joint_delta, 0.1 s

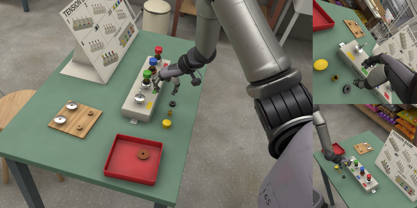R joints 147 38 -69 117 -76 47 36, 238 -509 80, 0 0 -100, 94 -34 0, 42, tips 13 12 104, 20 66 105, 5 67 106, -8 34 55. Torso joints 774. Base. Camera 399 200 724, -13 -70 -70, -99 9 10

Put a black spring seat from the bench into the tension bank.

R477589489468522530429499t500500500i500500500m500500500r500500500 B500500500
